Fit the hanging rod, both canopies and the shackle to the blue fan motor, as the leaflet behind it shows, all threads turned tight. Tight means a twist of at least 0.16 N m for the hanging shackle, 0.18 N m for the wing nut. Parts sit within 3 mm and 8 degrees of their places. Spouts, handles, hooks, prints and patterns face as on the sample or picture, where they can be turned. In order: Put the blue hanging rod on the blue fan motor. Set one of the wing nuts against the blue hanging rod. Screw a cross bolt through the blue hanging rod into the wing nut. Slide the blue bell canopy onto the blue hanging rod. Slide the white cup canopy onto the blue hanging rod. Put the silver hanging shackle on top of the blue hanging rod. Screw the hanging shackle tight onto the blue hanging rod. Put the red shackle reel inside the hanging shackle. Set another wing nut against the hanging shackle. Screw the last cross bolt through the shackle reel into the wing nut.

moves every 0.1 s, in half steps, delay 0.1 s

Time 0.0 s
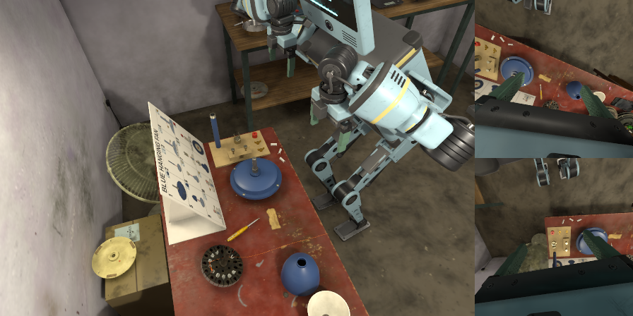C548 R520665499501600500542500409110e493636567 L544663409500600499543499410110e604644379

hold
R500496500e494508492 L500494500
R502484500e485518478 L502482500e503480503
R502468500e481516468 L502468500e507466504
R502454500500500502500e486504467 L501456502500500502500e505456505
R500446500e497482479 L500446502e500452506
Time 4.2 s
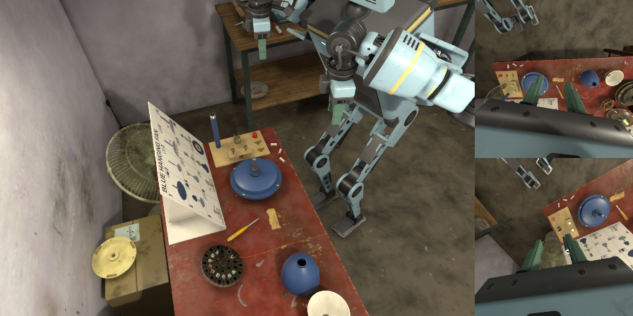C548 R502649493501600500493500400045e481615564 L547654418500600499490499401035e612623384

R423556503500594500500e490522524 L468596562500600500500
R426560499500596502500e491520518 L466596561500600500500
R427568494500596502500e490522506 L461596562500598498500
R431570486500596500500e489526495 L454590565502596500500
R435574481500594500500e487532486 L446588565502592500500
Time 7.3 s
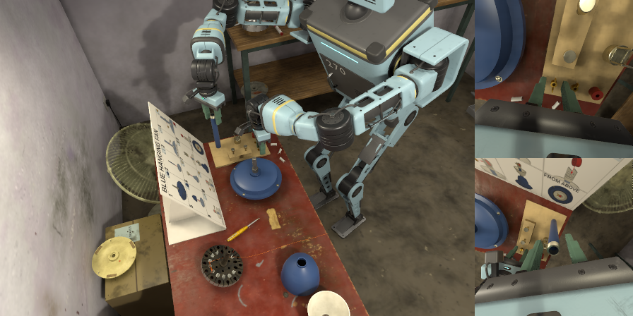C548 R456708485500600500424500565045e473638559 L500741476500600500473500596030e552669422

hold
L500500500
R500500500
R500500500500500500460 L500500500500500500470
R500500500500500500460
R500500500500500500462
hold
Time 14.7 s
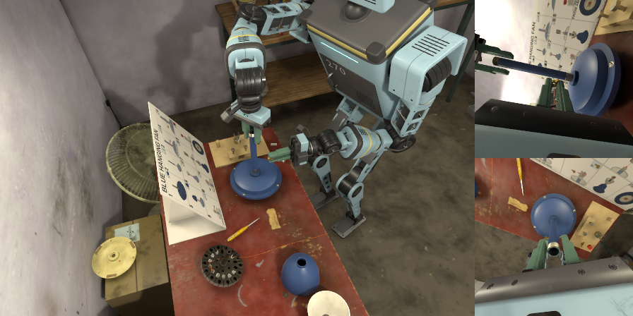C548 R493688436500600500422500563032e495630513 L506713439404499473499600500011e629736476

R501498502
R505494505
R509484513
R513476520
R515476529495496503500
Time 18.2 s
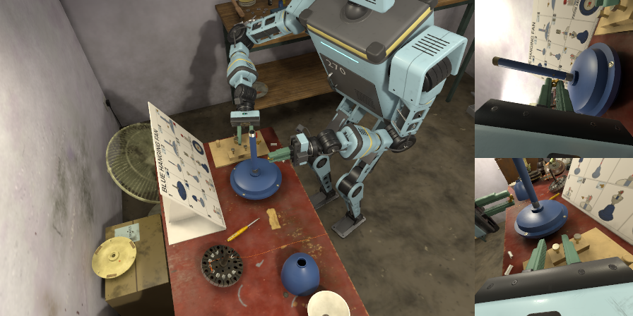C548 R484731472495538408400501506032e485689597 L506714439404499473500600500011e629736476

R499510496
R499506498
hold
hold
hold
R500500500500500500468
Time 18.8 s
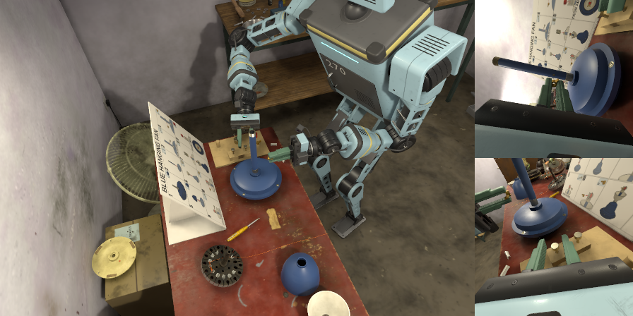C548 R484732471495538408400501506032e486690596 L506713439404499473499600500011e629736476

hold
hold
hold
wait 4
R500494500
R500488500e501500504
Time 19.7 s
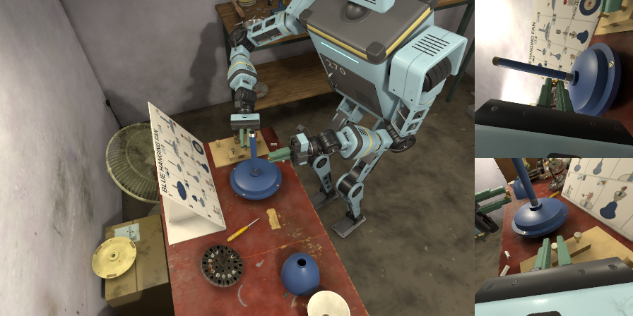C548 R484732471495538408400501506014e486690596 L506713439404499473499600500011e629736476

R500478500e500498506
R500470500e499492506
R499460498501500496500e491482502
R496454493505502489500e483470494
R491460485512504476500
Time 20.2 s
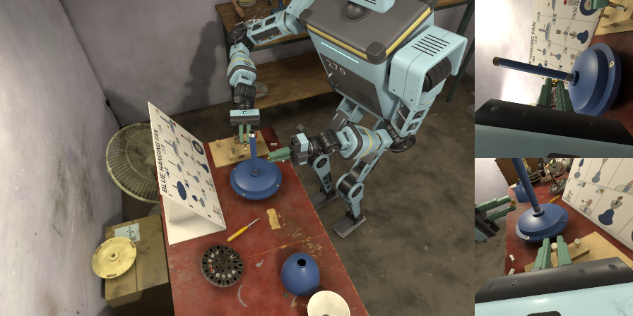C548 R484726471495539408400502506014e485688597 L506713439404499473499600500011e629736476

R487468478517506465500
R484484475520506456500
R484494473521508452500
R480498472523510450500e478468449
R481500468524510446500e491506448
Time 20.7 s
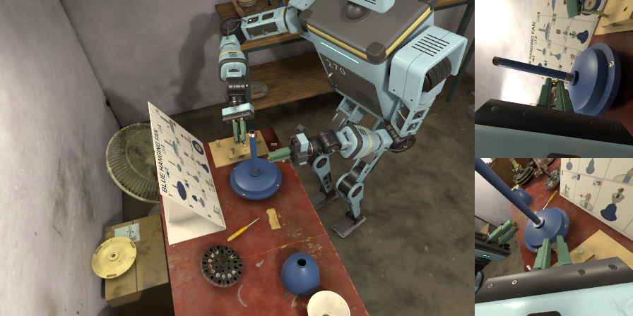C548 R480719464507553415408537515014e476673585 L506713439404499473499600500011e629736476

R482498466526508441500e496522443
R482498464529510435500
R481494460530512431500
R480490458530512431500
R480492456530510433500
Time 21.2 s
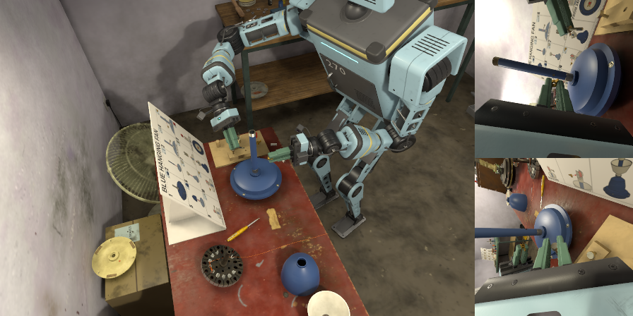C548 R474718455534561429445575537014e475677566 L506713439404499473500600500011e629735476

R488492449525510442500
R499494440521510452500
R510496437514506469500
R516498436509504482500
R517498451
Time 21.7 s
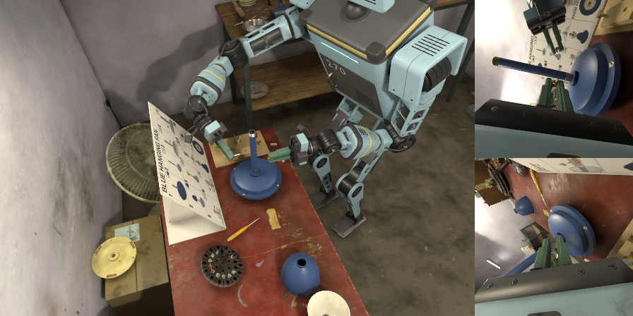C548 R474716441555554436482582554014e478677545 L506714439404499473500600500011e629735476

R513500464
R506500483
R501500494500500500500
hold
hold
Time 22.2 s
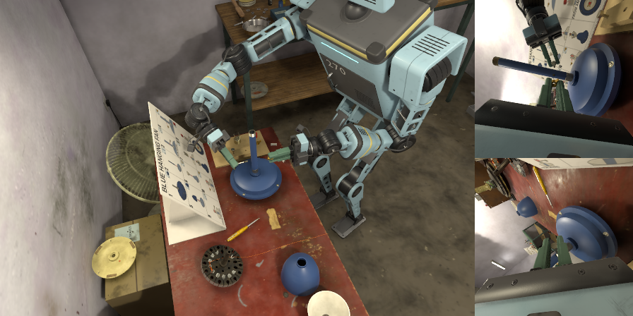C548 R477716433556553437485582556014e481677536 L506713439404499473499600500011e629736476

hold
R503502497500500498500
R506502493
R509502490500500498500
R511502490
R512502495502500499500
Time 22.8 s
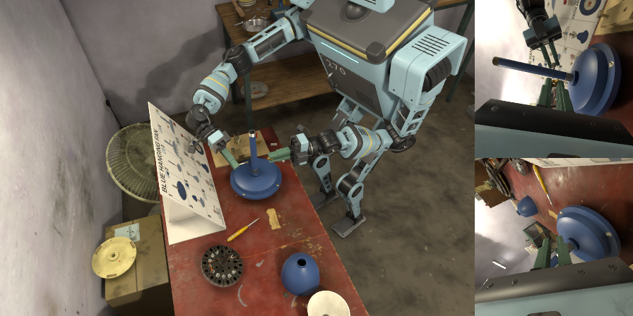C548 R478716432557553437486582556014e482677534 L506713439404499473499600500011e629736476

R513502499
R512500503
R511500505
R507500504
R506500501
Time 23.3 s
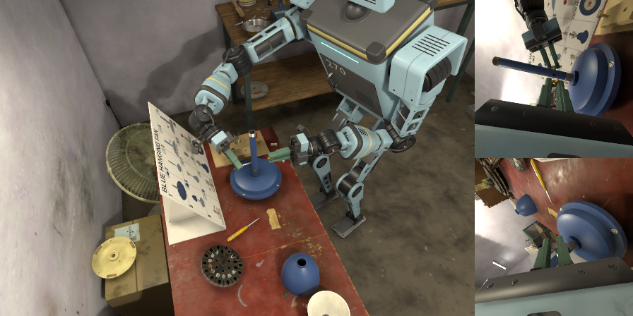C548 R481717432557553438487581557014e482678535 L506713439404499473499600500011e629736476

R504500501
hold
hold
hold
R502500499 L500500500510500502500e500500498
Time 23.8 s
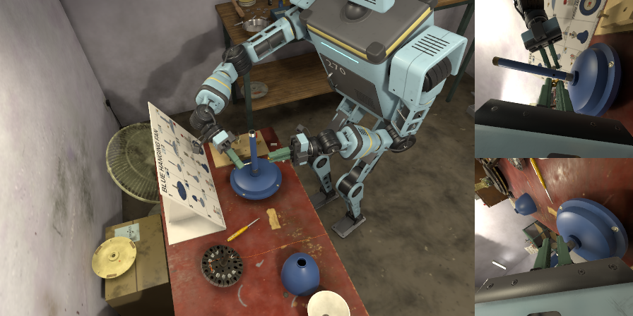C548 R482717432557553438486581557014e481678536 L506713439404499473499600500011e629736476

R506500500 L500500500519500505500e501502496
R512500503499500498500 L500500500535500509500e500502498
R513500505 L500500500548500514500e500500500
R514500503 L500498500561498518500e500500500
R515500504 L500500498568498517500e500500500
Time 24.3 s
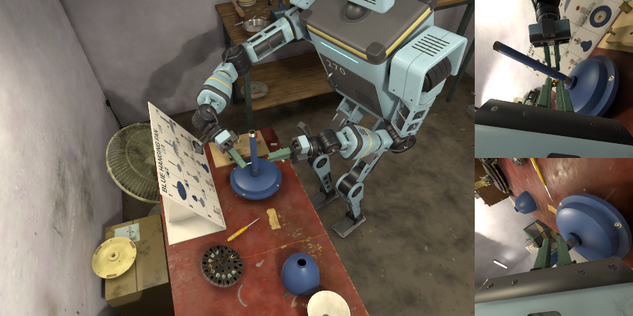C548 R484717432558552437487582556014e481679538 L506713439404499473491595529011e629736476

R517500504 L500500498566500517500e498500500
R517500504 L499500498558500517500e498500501
R514500503 L498500500540500512500e500500500
R508500502 L500500500525500506500
L500500500514500503500
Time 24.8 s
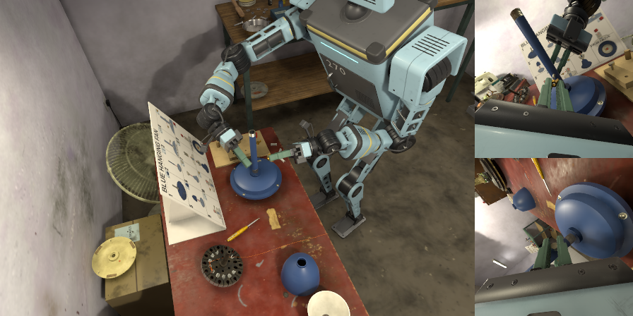C548 R488717433558552437487582556014e480679541 L506713438404500472479566572011e629736476

hold
hold
hold
L494500499
L486500497
L479500495
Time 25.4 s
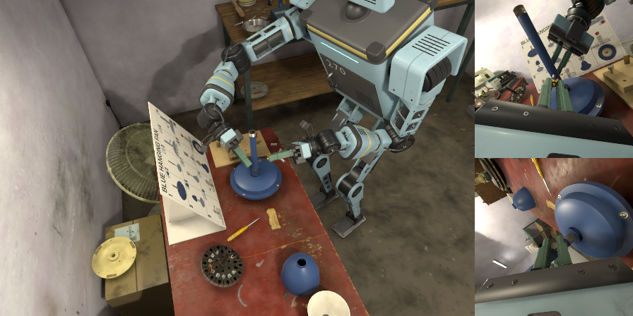C548 R488717433558552437487582556014e480679541 L505713438404499472479565573011e628736476

L475498494
L479498495
L485500496
L489500495
L493500496e495502486
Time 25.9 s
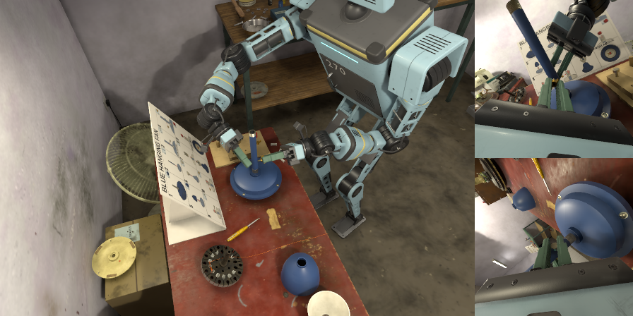C548 R488717433558552437487582556014e480679541 L499713437404499472479565573011e622736475

Le499502487
hold
L500500502
hold
hold
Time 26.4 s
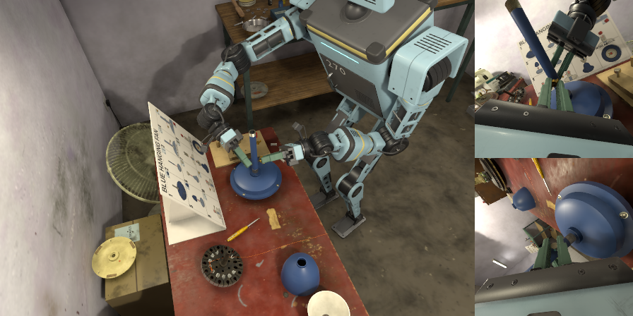C548 R488717433558552437487582556014e480679541 L499713436404500472479565573011e622736473

L494500499
L490500498
L492500498
L498500500496502499500
L498500500471500491500
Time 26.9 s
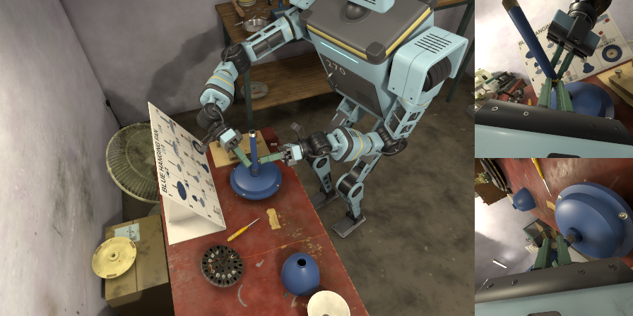C548 R488717433557552437487582556014e480679541 L498713436404500472479565573011e621736473

L498500500442500483500
L498500500415500476500
L499500498394500471500
L499500498386500469500e510500422
L498500500385500466500
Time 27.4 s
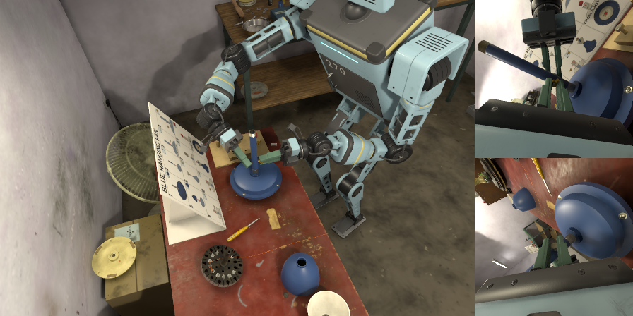C548 R488717433557552437487582556014e480679541 L498713436404500472496599514011e622737464

L498502500385500466500
L498502500383500466500e499486407
L499500498382500468500
L499500498382502468500
L499500498385502466500e485470405
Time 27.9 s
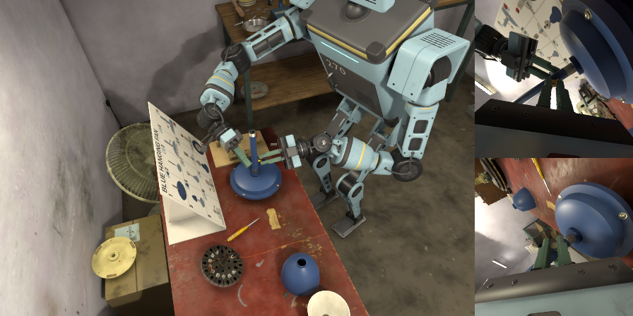C548 R488717433557552437487582556014e480679541 L497713436404499472524548416011e623733436

L498500500385500466500e480464408
L498500500384500468500
L498500500384500468500e475460428
R502500500 L498500500382500468500
L498500500382500468500
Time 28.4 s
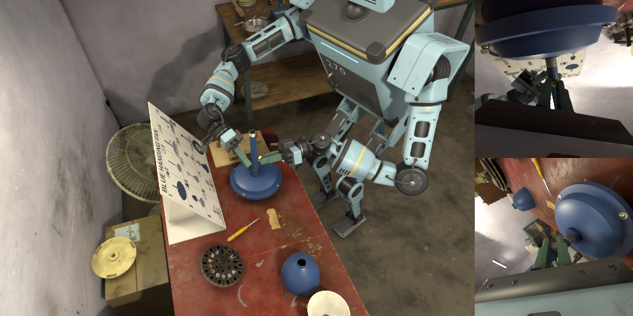C548 R488717433558552437487582556014e480679541 L497713437404499472524444421011e617723416

L498500500382500468500e471456445
L498500500382500468500
L498500500385500466500
L498500500385500466500e469456461
L498500500382500468500
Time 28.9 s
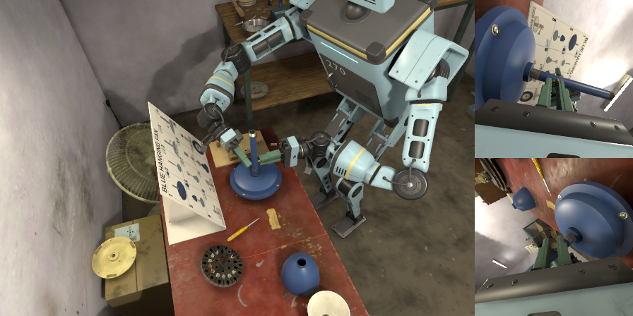C548 R488717433558552437487582556014e480679541 L497713437404499472501400502011e611715406

L498500500382500468500
L498500500384500468500e468456471
L498500500384502468500
L498500500384502468500
L498502501384500468500e466456481
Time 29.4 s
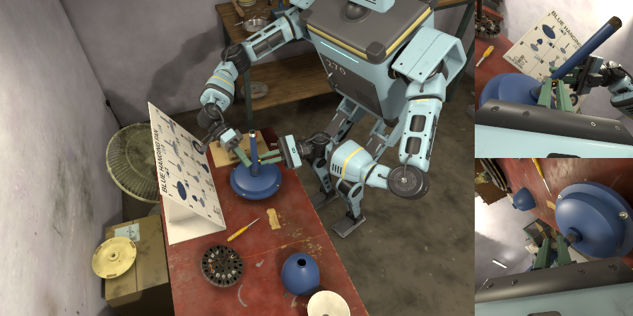C548 R488717433558552437487582556014e480679541 L497713437403499474477457587011e603703397

L498500501384500468500
L498500501384500468500
L498502500385500466500e462454486
L498502500385500466500
L498500500382500468500
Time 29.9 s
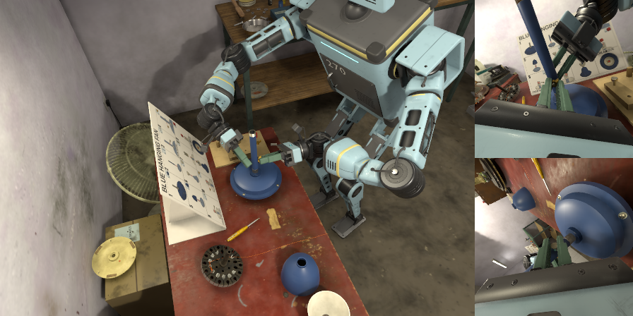C548 R488717433558552437487582556014e480679541 L497713437404500474479561576011e595692393

L498500500386500469500e457450497
L498502500402500473500
L498502500421500478500
L498502500454500486500
L498500500483500494500
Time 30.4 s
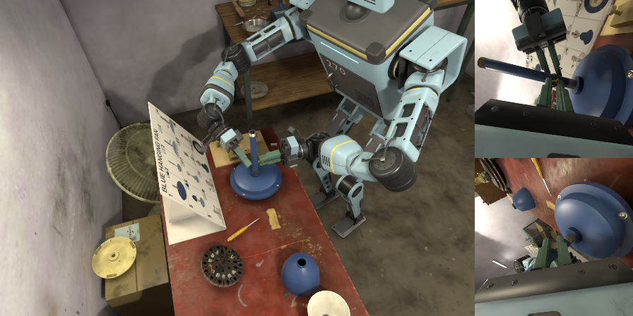C548 R488717433557552437487582556014e480679541 L497713437404500473500600499011e585680392

hold
hold
L498500500529500507524
L498500500561500518500e518526501
L500500500589498525500
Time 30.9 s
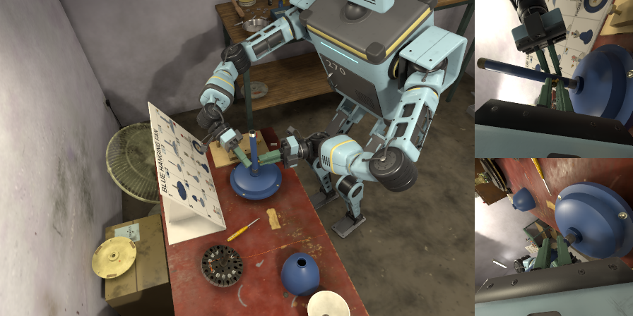C548 R488717433558552437487582556014e480679541 L497713437404500473497599511017e585680392

L500500502604500529500
L502500500611500533500e538546506
L502500500615500534500
L500500500616500532500
L500502500614500531500e532542512
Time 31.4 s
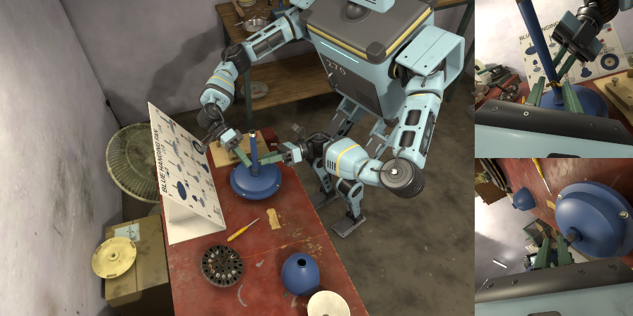C548 R488717433558552437487582556014e480679541 L497713437404499473475542588035e594692393

L500498500613498533500
L500500500616500532500
L502500500616500532500e530540518
L502500500613500533500
L500500502613500533500
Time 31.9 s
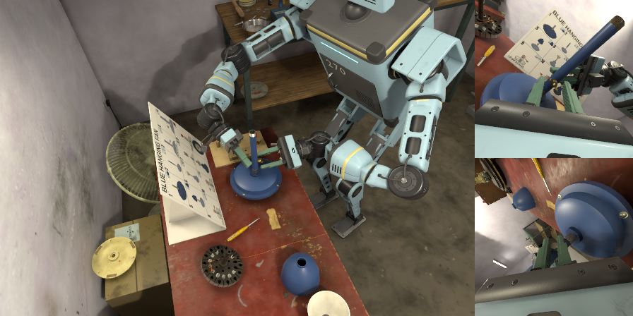C548 R488717433558552437487582556014e480679541 L497713437404499473479438575035e603703398

L500500500614500531500e528538528
L500500500616500532500
L500500500614500531500e526538534
L502500500614498531500
L502498500616498532500e526540542
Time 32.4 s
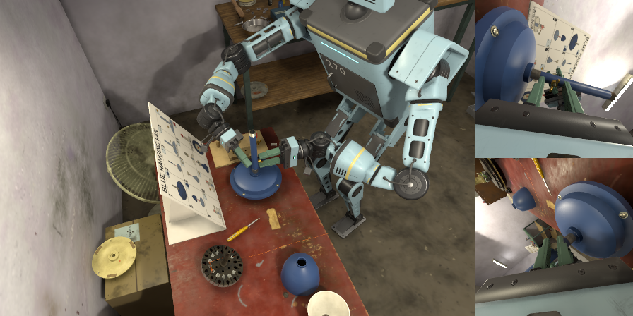C548 R488717433558552437487582556014e480679541 L497713437404499473506402481035e611714405

L500500500613500533500
L500500500613500533500e526540550
L500502500616500532500
L500500500614500531500e523538564
L502500500614498531500
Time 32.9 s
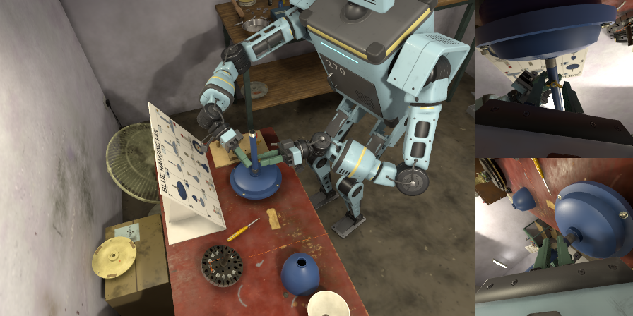C548 R488717433558552437487582556014e480679541 L497713436404499473526474407035e618725419

L502500500614498531500e519536579
L500500502613500533500
L500498500613500533500e512528588
L500500500613500533500
L500500500612498531500e502516587
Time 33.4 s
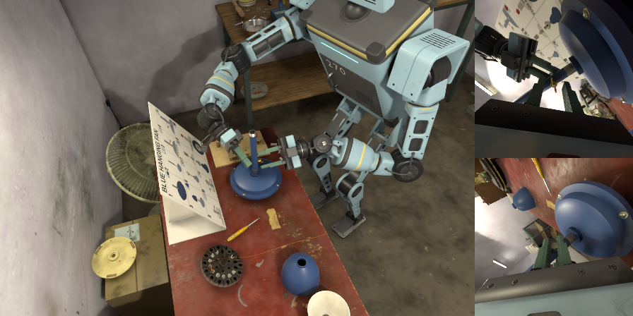C548 R488717433558552437487582556014e480679541 L497713436404499473516581443035e623735446

L500500500596498527500
L500498500577500522500
L500500500544500513500
hold
hold
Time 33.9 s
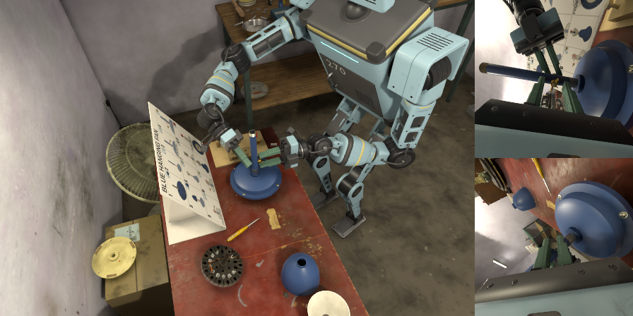C548 R488717433558552437487582556014e480679541 L497713436404499472500600497035e623737458

hold
L500500500500500500465
hold
hold
hold
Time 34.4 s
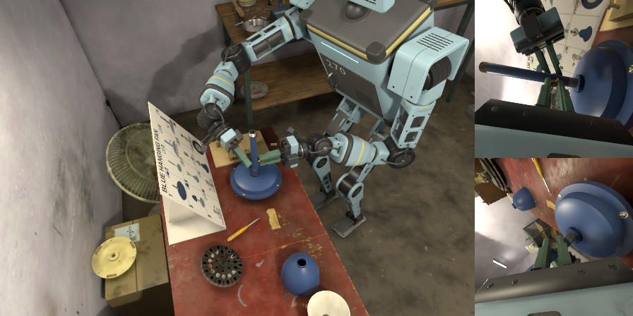C548 R488717433558552437487582556014e480679541 L497713436404499472500600497011e623737459

hold
hold
L500500502485500496500
L500500502458500487500e503498464
L500500500427500479500
L500500500404502473500
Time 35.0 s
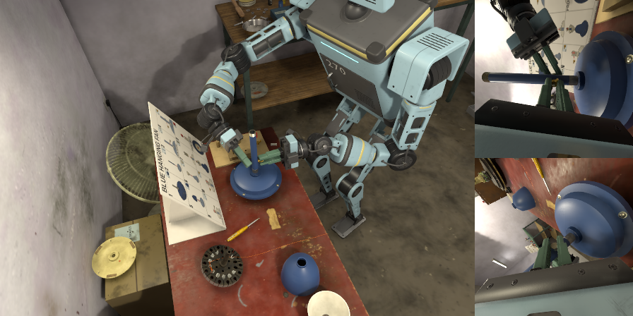C548 R488717434558552437487582556014e480679541 L497713436404500472507597476011e623737456

L500502500391502468500e499484407
L500500502387500467500
L500500500386500469500e488470404
L500500500388502469500
L500502500387502467500
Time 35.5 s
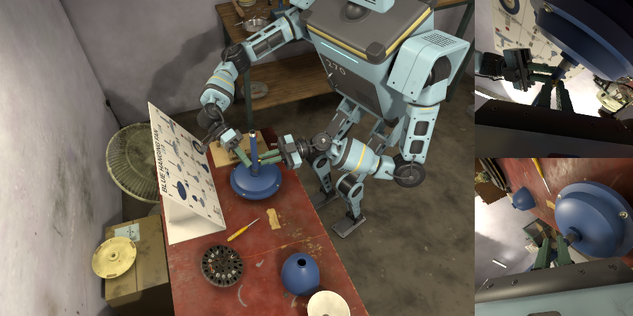C548 R488717433558552437487582556014e480679541 L497713436404499472527515405011e621730428

L500502500387500467500e478460426
L500500502386500469500
L500500500386500469500e474458440
L500502500387500467500
L500500500387500467500
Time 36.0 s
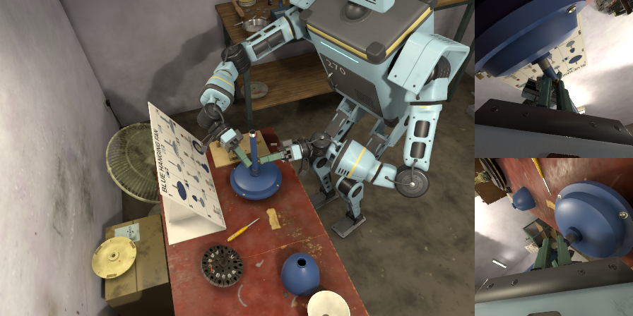C548 R488717433558552437487582556014e480679541 L497713437404499472517419444011e614719411

L500500502387502467500e472458456
L500500502386502469500
L500500500386500469500e470458463
L500500500384500468500
L500500500384500468500
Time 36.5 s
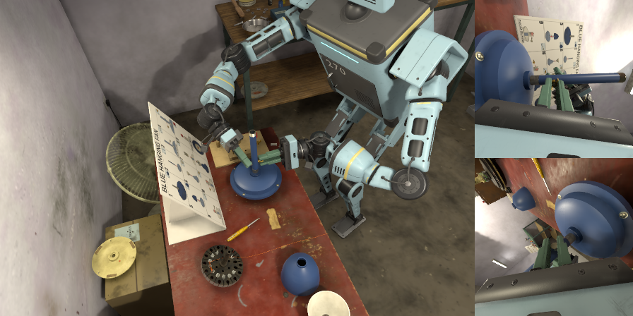C548 R488717433558552437487582556014e480679541 L497713437404499473488411544011e607708401

L500500500386500469500e470458474
L500500500387500467500
L500500502385500466500
L500500502384502468500e467456483
L500500502386502469500
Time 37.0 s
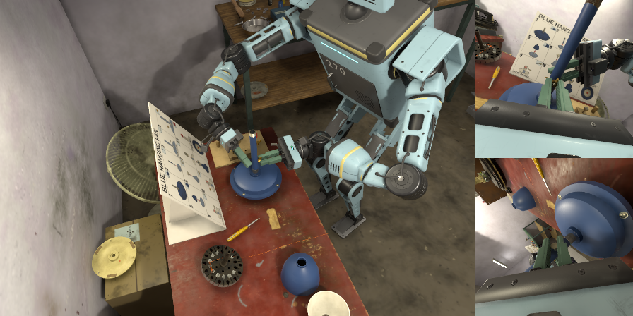C548 R488717433558552437487582556014e480679541 L497713437404499473473490596011e600700396

L500500500386500469500
L500500500386500469500e463454491
L500500500387500467500
L500500502385500466500
L500500502394500471500e461454498
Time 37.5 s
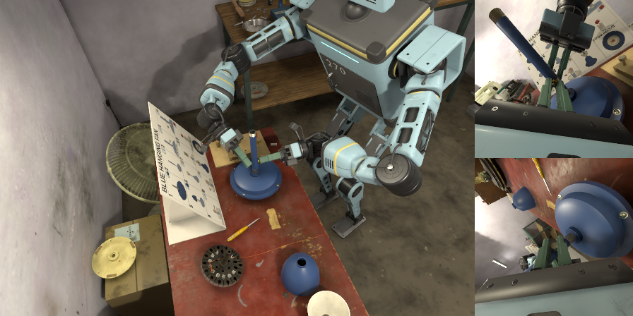C548 R488717433558552437487582556014e480679541 L497713437404500473488589543011e589685393

L500500500409502475500
L500500500439502482500
L500500500471500493500
hold
hold
